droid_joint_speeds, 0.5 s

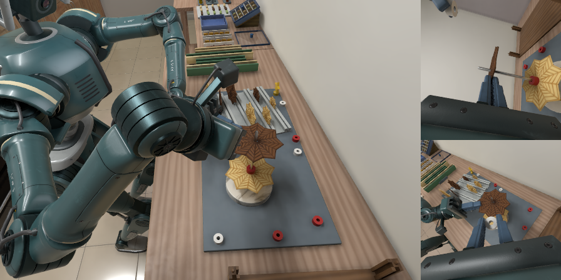R joints 73 63 -29 88 -79 94 -24, 508 -347 330, 46 56 -69, 77 -63 0, 23. L joints 99 -5 -114 87 -10 -52 32, 541 -226 215, 76 -65 0, 0 -1 -100, 4. Torso joints 337. Base. Camera 472 -644 635, 0 68 -73, 100 -4 -4

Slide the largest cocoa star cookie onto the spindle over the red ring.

[0.00, 0.00, 0.00, 0.00, 0.00, 0.00, 0.00, 0.81, -0.40, -0.08, -0.17, -0.25, -0.41, -0.05, 0.19, 0.94, -0.001, 0.000, 0.000, 0.000]
